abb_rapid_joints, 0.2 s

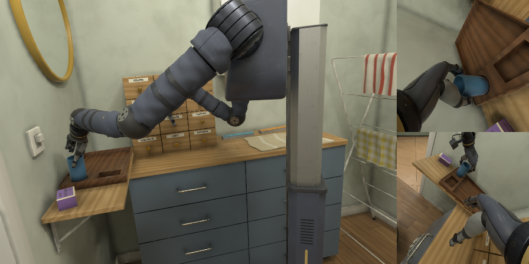R joints 12 14 -6 121 31 -95 -15, 472 -170 174, 0 0 -100, 82 58 0, 96, tips 15 -12 123, 21 106 124, 4 106 125, -13 107 122, -28 104 102. L joints 51 9 -43 53 38 -47 -41, 734 94 102, 36 24 -90, -55 84 0, 54, tips 15 -13 124, 24 -82 125, 7 -81 125, -10 -42 56, -22 -42 51. Torso joints 882. Base. Camera -14 828 419, 29 -92 -25, -96 -28 -9
T_ROB_R: MoveAbsJ [11.9,14.1,-5.7,121.4,31.1,-95.1,-14.6], vmax, fine, tool0;
T_ROB_R: g_MoveTo 96.0;
T_ROB_R: Set_thumb [15.1,-12.1,123.1];
T_ROB_R: Set_index [21.1,105.7,124.2];
T_ROB_R: Set_middle [4.0,106.3,125.3];
T_ROB_R: Set_ring [-12.5,106.7,121.6];
T_ROB_R: Set_little [-28.1,104.4,102.2];
T_ROB_L: MoveAbsJ [50.5,9.3,-42.5,52.6,37.9,-47.0,-40.6], vmax, fine, tool0;
T_ROB_L: g_MoveTo 53.8;
T_ROB_L: Set_thumb [15.0,-12.8,124.3];
T_ROB_L: Set_index [23.6,-82.1,125.2];
T_ROB_L: Set_middle [6.5,-81.2,125.2];
T_ROB_L: Set_ring [-10.0,-42.1,56.0];
T_ROB_L: Set_little [-22.0,-42.2,50.6];
Set_torso [882.2];
Set_base [0.0,0.0,0.0];

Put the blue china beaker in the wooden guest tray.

T_ROB_R: Set_thumb [14.9,-12.0,123.1];
T_ROB_R: Set_middle [3.9,106.3,125.3];
T_ROB_R: Set_ring [-12.6,106.7,121.6];
T_ROB_R: Set_little [-28.2,104.3,102.2];
T_ROB_L: MoveAbsJ [50.3,9.1,-42.6,51.9,37.9,-46.2,-40.9], vmax, fine, tool0;
T_ROB_L: g_MoveTo 39.0;
T_ROB_L: Set_thumb [16.3,-30.7,121.4];
T_ROB_L: Set_index [22.8,-72.7,124.4];
T_ROB_L: Set_middle [6.4,-71.9,123.3];
T_ROB_L: Set_ring [-10.5,-41.5,56.8];
T_ROB_L: Set_little [-21.4,-41.3,50.9];
